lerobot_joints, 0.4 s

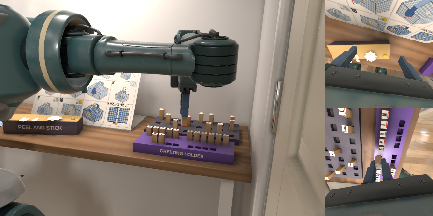R joints 90 100 -85 122 92 -94 95, 304 -445 116, 1 -1 -100, -95 -30 -1, 15. L joints 99 12 -89 105 -80 90 -87, 356 -26 148, -1 0 -100, 0 -100 0, 110. Torso joints 343. Base. Camera -530 -570 353, 94 22 -26, 23 -97 3
{"right_j1.pos": 89.9, "right_j2.pos": 99.9, "right_j3.pos": -84.7, "right_j4.pos": 121.9, "right_j5.pos": 92.1, "right_j6.pos": -93.9, "right_j7.pos": 94.8, "right_grip.pos": 14, "left_j1.pos": 99.5, "left_j2.pos": 12.2, "left_j3.pos": -88.9, "left_j4.pos": 104.8, "left_j5.pos": -79.6, "left_j6.pos": 90.4, "left_j7.pos": -87.2, "left_grip.pos": 100, "t1.pos": 343.3, "forward.pos": 0.0, "left.pos": 0.0, "turn_left.pos": 0.0}

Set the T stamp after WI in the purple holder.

{"right_j1.pos": 92.2, "right_j2.pos": 109.0, "right_j3.pos": -86.8, "right_j4.pos": 135.8, "right_j5.pos": 92.9, "right_j6.pos": -93.9, "right_j7.pos": 117.6, "right_grip.pos": 0, "left_j1.pos": 99.5, "left_j2.pos": 12.2, "left_j3.pos": -89.0, "left_j4.pos": 104.9, "left_j5.pos": -79.7, "left_j6.pos": 90.3, "left_j7.pos": -87.2, "left_grip.pos": 100, "t1.pos": 343.8, "forward.pos": 0.0, "left.pos": 0.0, "turn_left.pos": 0.0}
